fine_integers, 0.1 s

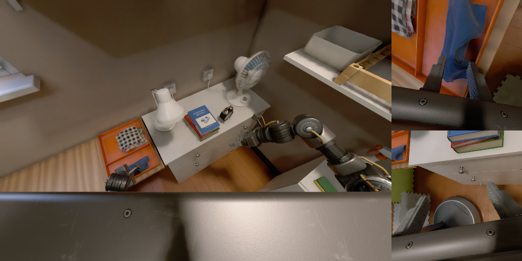R 433 -209 249, 23 60 -76, 69 -65 -30, 90. L 308 370 97, 43 26 -87, -74 -45 -50, 34. Base. Head 0 58. Camera 119 0 844, 53 0 -85, 0 -100 0
43284,-20926,24948,-23891,-8864,-6191,8998,30799,37022,9661,-23235,13027,-3488,3413,0,0,0,1,10136

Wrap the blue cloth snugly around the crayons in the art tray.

43301,-20942,24922,-23893,-8862,-6182,8998,31006,37119,9453,-23236,13029,-3485,3413,5,0,-2,-4,10135
